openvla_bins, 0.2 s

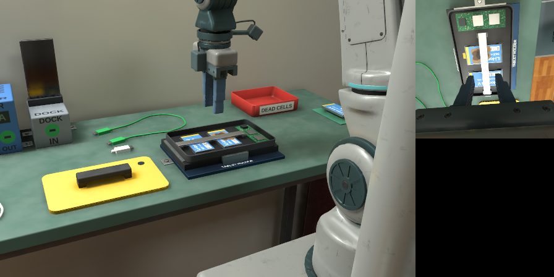R 11 -72 879, -1 91 41, 43 38 -82, 36. Base. Camera 409, 1 -91 -41

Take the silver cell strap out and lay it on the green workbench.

127 138 131 128 128 128 83 128 128 128
